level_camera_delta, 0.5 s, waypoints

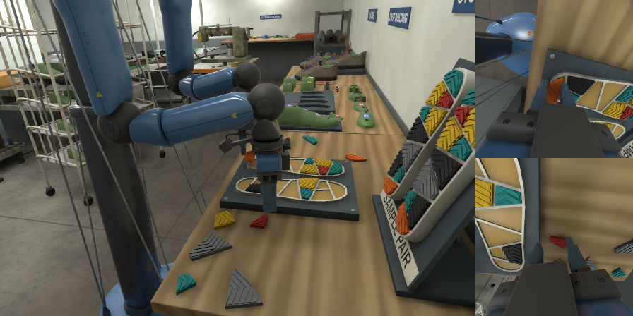R 50 380 606, 1 100 0, 1 0 -100, 47. L 19 375 883, 0 100 0, 98 0 -18, 28. Base. Camera 432, -2 41 91, 100 5 0

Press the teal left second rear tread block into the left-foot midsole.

R386502379499456501500 L490501412500524500490 B500500500
